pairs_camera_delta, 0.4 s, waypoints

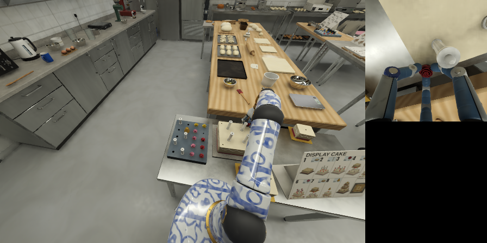R 461 20 880, -1 66 75, -46 -67 59, 22, tips 0 -19 145, 17 10 145, -16 9 145. Base. Camera 801, 0 -65 -76

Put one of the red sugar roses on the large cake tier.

position x=+0 y=+5 z=+6 rotation rx=+0.1 ry=+0.0 rz=+0.0 grip=-15 thumb thumb_x=+0 thumb_y=+12 thumb_z=-6 index index_x=-16 index_y=-10 index_z=-9 middle middle_x=+17 middle_y=-9 middle_z=-10 | base forward=+0 left=+0 turn_left=+0.0
